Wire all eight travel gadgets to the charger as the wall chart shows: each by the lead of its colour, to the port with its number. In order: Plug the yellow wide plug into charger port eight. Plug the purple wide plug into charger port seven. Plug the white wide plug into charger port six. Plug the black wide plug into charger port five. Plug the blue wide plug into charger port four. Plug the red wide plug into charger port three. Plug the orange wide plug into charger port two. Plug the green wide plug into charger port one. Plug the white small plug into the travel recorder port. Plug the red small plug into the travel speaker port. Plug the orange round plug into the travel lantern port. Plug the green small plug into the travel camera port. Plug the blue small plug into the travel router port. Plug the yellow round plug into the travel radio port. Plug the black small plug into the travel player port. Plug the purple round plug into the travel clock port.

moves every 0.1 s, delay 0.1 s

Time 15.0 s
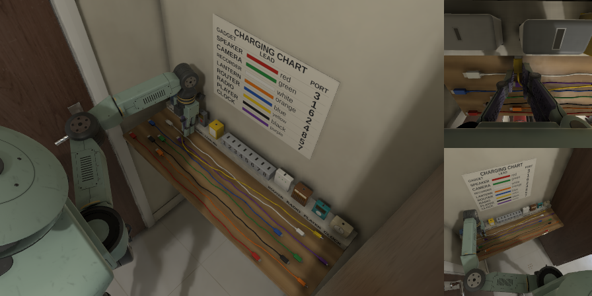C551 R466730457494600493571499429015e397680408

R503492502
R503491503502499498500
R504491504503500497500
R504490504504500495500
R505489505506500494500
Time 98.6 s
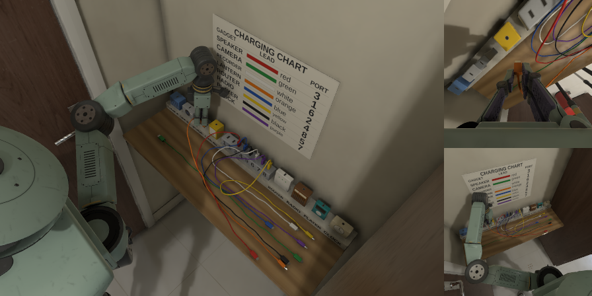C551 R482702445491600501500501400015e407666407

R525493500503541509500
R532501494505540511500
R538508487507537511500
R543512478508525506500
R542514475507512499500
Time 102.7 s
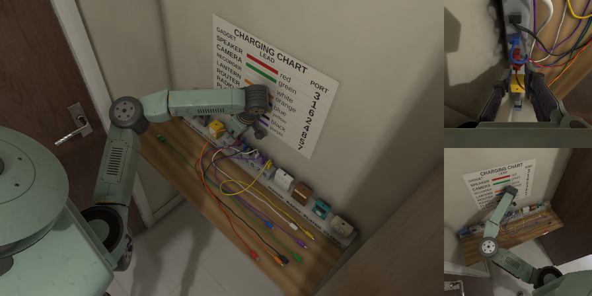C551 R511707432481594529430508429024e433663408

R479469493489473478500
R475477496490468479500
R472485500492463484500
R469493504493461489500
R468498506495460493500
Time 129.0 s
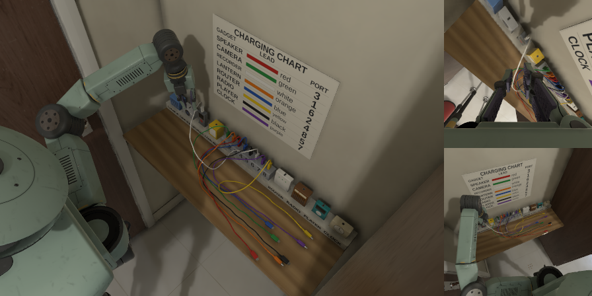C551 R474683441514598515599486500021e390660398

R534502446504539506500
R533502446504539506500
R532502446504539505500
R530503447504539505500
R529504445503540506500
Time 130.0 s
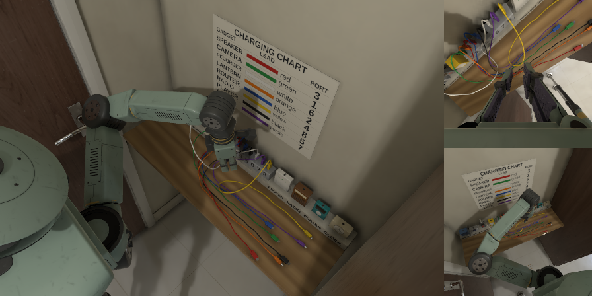C551 R506687383512598512506512401021e420659406

R518514448501540506497
R518520448500537506500
R520526448499533506500
R519534454497526506500
R517541459495521506500
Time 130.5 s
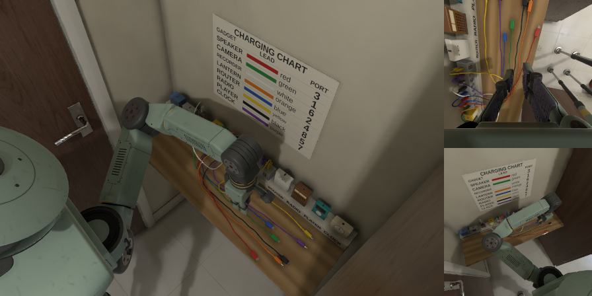C551 R517696354507599507437510423018e447663406

R513548468496515505500
R510551477497510504500
R505542488498505502500
R502529497
R500516500499500499500
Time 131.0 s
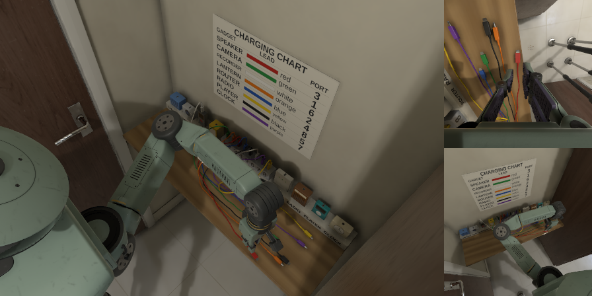C551 R523720338499600501418500443018e464674404

hold
hold
hold
R500508501500499500500
R500516501e501510502
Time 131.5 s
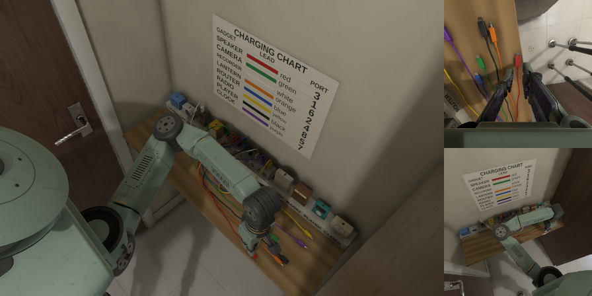C551 R523724338500600500418500443018e463677405

R500518501500499500500e501511502
R500516500e500509502
R500513500e499506502
R500511500e500505501
R500506501e500505501
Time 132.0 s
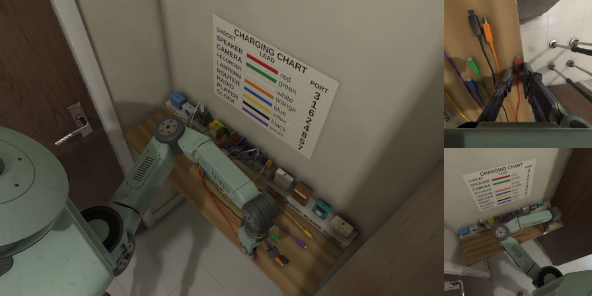C551 R523733339500600500419500442018e463681406

R499502500500500500492e499502501
hold
hold
hold
hold
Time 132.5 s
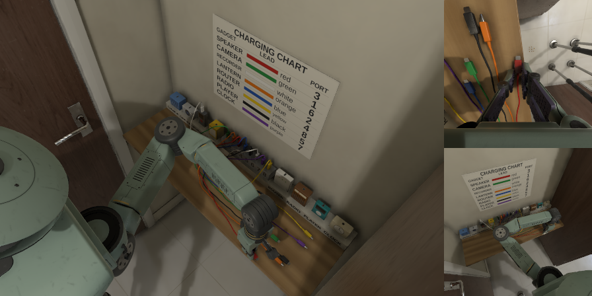C551 R523734339500600500419500442013e463682406

R500500500500500500497
R501498500500500500497
R501489501500499500497
R501481503500496500497
R503483512500486501497
R507490521500474501497
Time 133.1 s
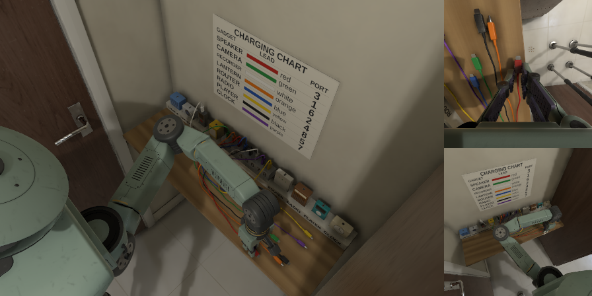C551 R523730339500600500420500439012e463680406

R509496525500467501497
R510499526500463501497
R512499525501462501497
R513499525501461501497
R514499524500462501497
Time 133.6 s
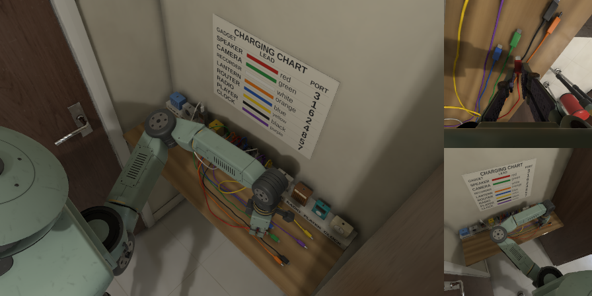C551 R529727354498600499478499402012e457674407

R516500523500462501497
R518500524501461501497e503496498
R520500525501461501500
R521500526500463501500
R520502524500468501500
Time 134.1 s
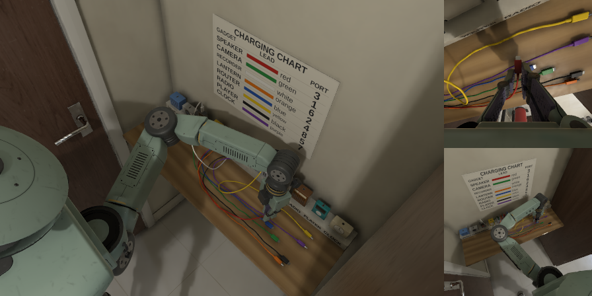C551 R538727367496600497549499413012e458671406

R516507518501478500500
R510511511501490500500
R505509506501497500500
hold
hold
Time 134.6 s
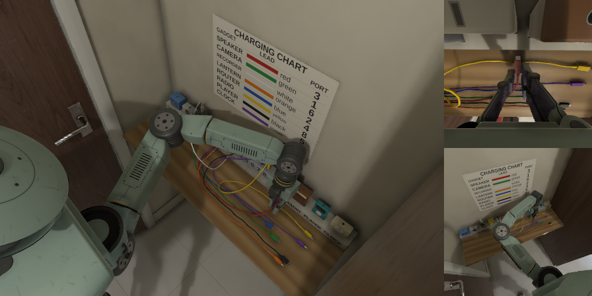C551 R545731375496600497571501430012e461672404

hold
R502501502499500500500
R505502504
R506502505499500500500
R506500505
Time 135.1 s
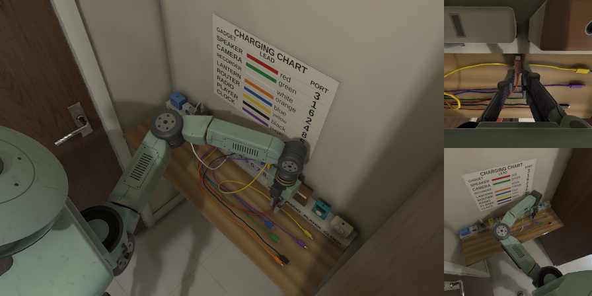C551 R546731376496600496571500430012e461672404

R503499504500500499497
R502497502500500499497
R501495502
R502493502501500499500
R502492503502500499497
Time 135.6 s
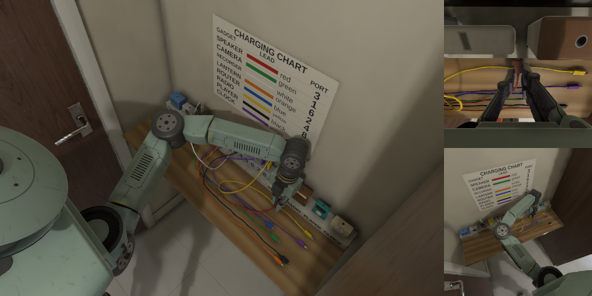C551 R547730377496600495571499429012e462673404

R503491504503499498500
R505491505503499496500
R506490506504500495505
R507492507506500494500
R506494507506499494500
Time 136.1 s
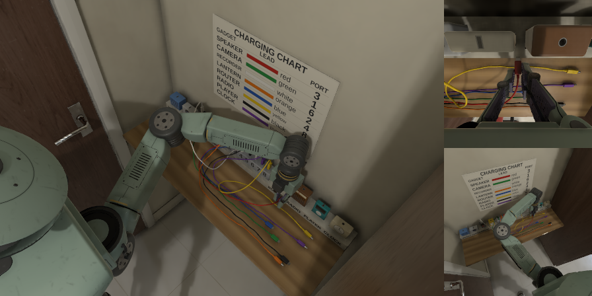C551 R548725378500600499570499429013e461670404

R504497505504499496500
R501497502502500498490
R495490497
R489479492
R482465489
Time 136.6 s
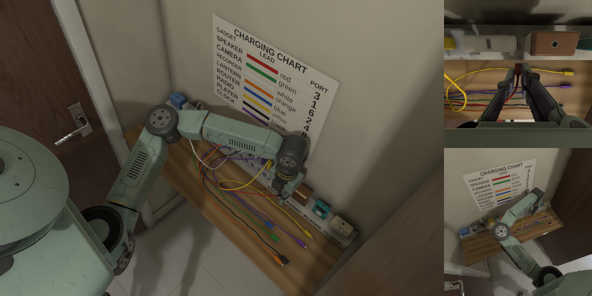C551 R548721378505600504571499429012e459667403

R477455489e487487499
R468453494500500500500e480494504
R460456500501500499500e468490505
R453463508503500498500e456487505
R448471514504500497500e449492506
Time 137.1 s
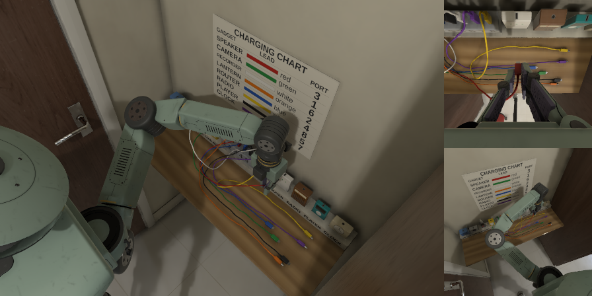C551 R531698375508599506571499429012e447660404

R447479523503501498500
R449486532502503499500
R451492539501504500500e443508501
R454496542501504501500
R455498545501504501500
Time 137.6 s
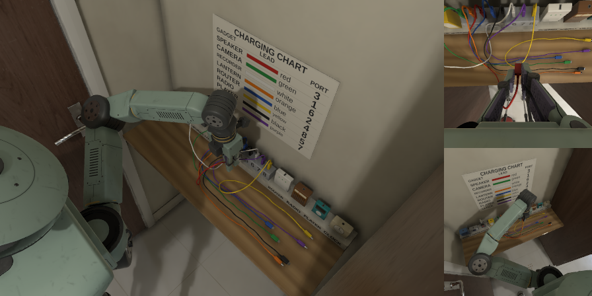C551 R503689391512599511568500426012e417660406

R457500545501504501500e454511493
R457501546501504501500e452499484
R457500545501504501500e459503485
R456500546501504501500e462501483
R458501545501505501500e468500483
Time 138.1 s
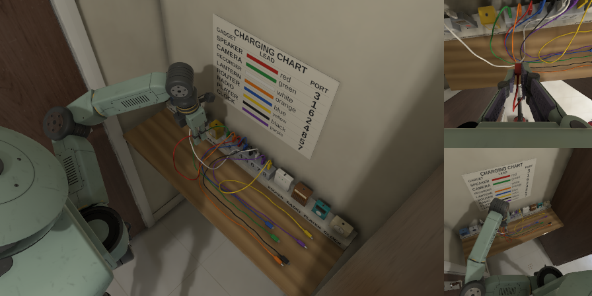C551 R479689415513599511561501421012e391665401

R458500545501505501500e474505487
R458500544501504501500e478500486
R457500546501505501500e481499487
R460500546501507501500e489504494
R463503552501514503500e500503501
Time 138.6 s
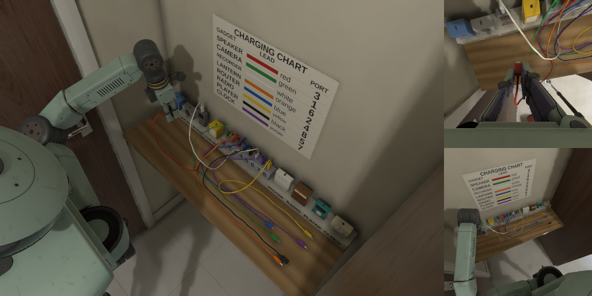C551 R455689439512599510553502415012e377666393

R471505555501523506500e512495506
R484506553501532509500e526494514
R496508548502538510500
R504509545502541511500
R509509540501541511500
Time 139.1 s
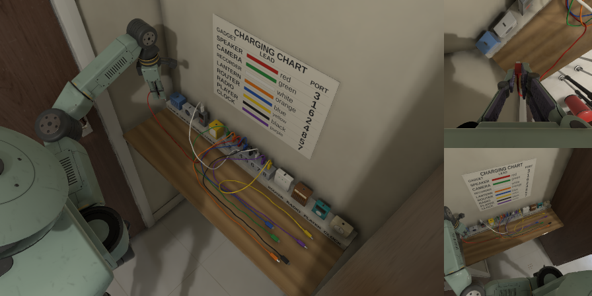C551 R443692465505600506509505401012e386666398

R512509539501542512500
R514511538503541512500
R519518535510534514500
R522525529516526514500
R518526518514516510500
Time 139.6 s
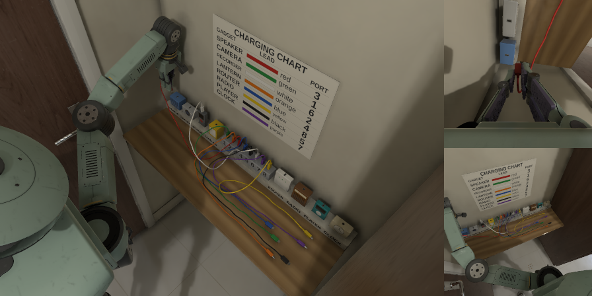C551 R450700488486598517436504423012e408667407

R512522507508507505500
R506514502504503501500
hold
hold
hold
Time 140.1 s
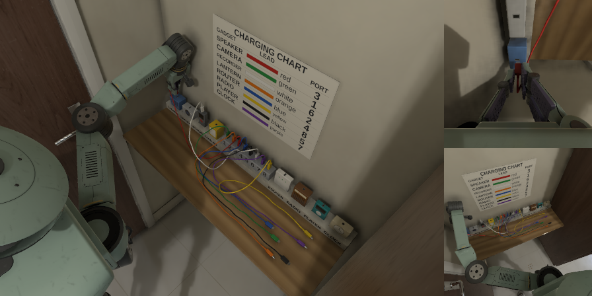C551 R453708491482594529428507431012e406670408

R504504499509499509500
R506507498516499516500
R505506498512500512500
R502504499
R500503500
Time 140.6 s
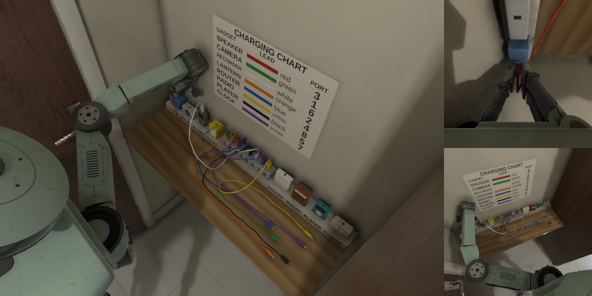C551 R455710491467584543427506432012e406668407

R500504500
R500505500
R500506500
R499509501
R499512502
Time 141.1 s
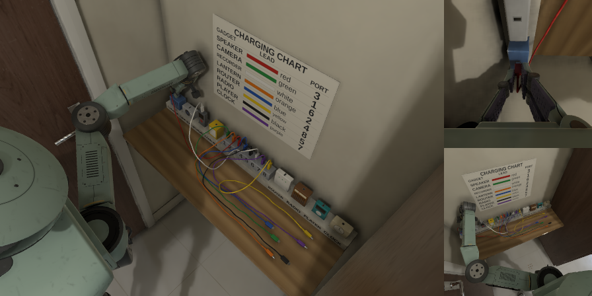C551 R455711490467584543427507432012e406668407

R498515503
R498518504
R499518503
R500515501
hold
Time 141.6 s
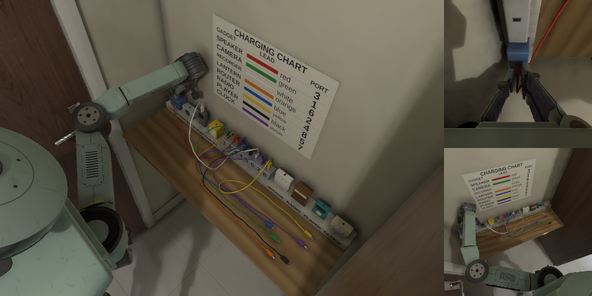C551 R455712491467584544427507432012e406669408

R499514502498500500500
R500508501
R500503500
R501501500
hold
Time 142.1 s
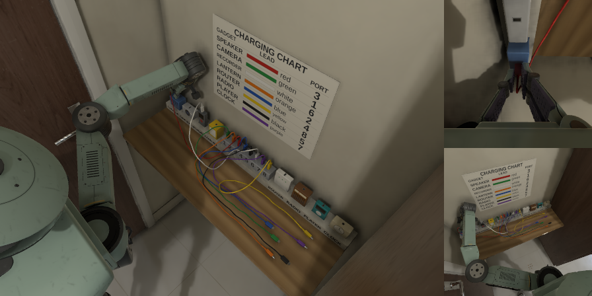C551 R455712491467584543427506432012e406669408

hold
R500501499500500500510
R500501499500500500509
R500501500
hold
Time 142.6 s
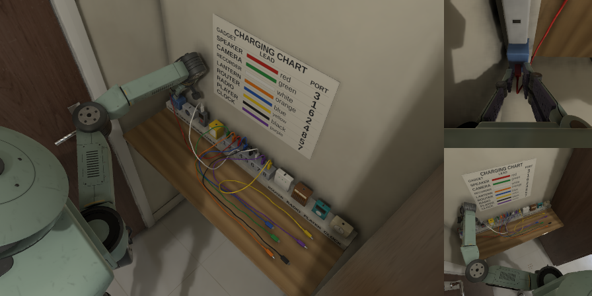C551 R455713491466584543427506432021e406669408

R502494497
R504484490499500499500
R503473483497501495500
R499465478493502489500
R493459473488502482500e475493490
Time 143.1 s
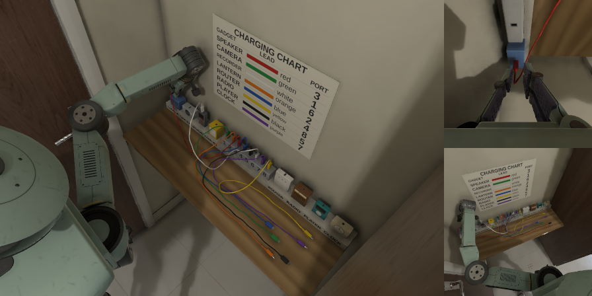C551 R456704485472587540427507432021e404666406

R488455468483503475500
R491461462482504475500
R503470455486503480500
R517481449490502487500
R526492448495500494500
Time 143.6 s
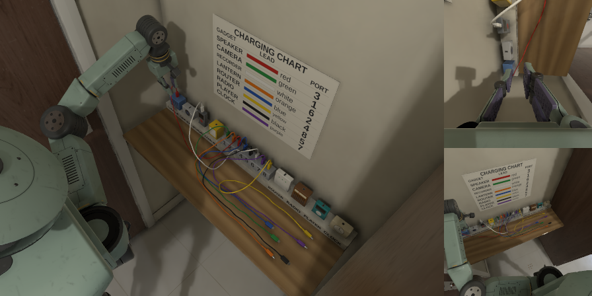C551 R455684464511598517428519433021e390664400

R531500448
R533502448
R533501448
R534501448498500500500
R534502448
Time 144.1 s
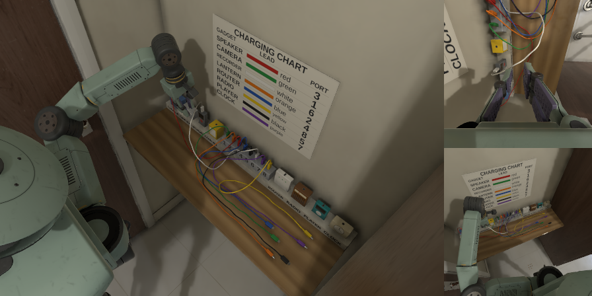C551 R472683436513598515429520432021e387662398

R533502449
R533503448499499500500
R533503448
R533504448498500500500
R533504448e534496508
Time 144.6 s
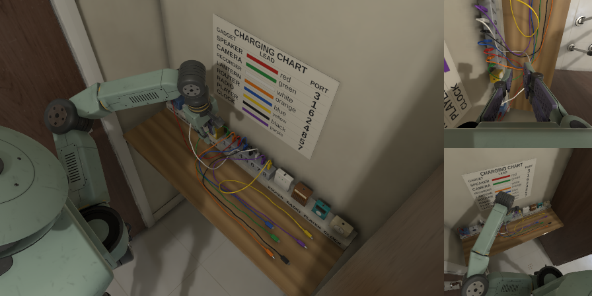C551 R491685409512598514430519431021e397655399

R533505449498500500500e539498509
R533506450e542498508
R532506449499500501500e547499507
R533507448498499501500e552502506
R532509450498499501500e554504503
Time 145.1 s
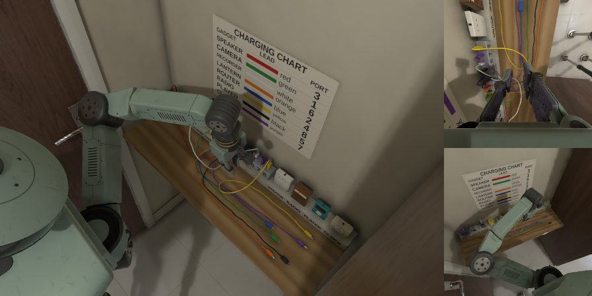C551 R509688380511599512430516431021e418653403

R531512451498500501500e552502498
R530516452497500502495e551503494
R530522452496500503500e552506492
R527530456495500504500e553521495
R524537459494500504500e549527496
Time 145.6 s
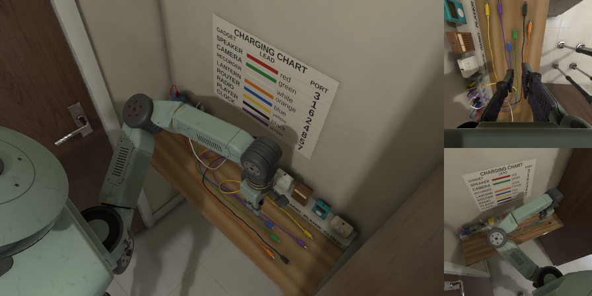C551 R526697354506600507430509429016e448654401

R519544467495500504500
R514549476496500503500
R509546485497500502500
R504536494
R501522498
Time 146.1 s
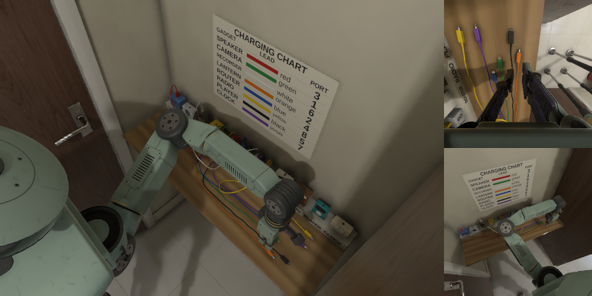C551 R535721340499600501430500429016e468667399

R500509500
R500502501
hold
hold
R500508500499502500500
